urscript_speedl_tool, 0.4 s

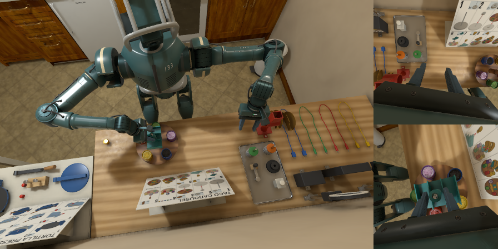R -200 931 303, 42 91 6, 12 1 -99, 38. L 248 779 286, -3 94 -33, -100 0 10, 48. Base. Camera 1920, -2 93 36, 100 2 0

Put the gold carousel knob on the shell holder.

speedl(in_tool([0.011, 0.001, -0.029, 0.00, 0.00, 0.00]), a=5) # right
rq_move(168) # right
speedl(in_tool([0.000, 0.000, 0.000, 0.00, 0.00, 0.00]), a=5) # left
rq_move(144) # left
set_base([0.000, 0.000, 0.000])
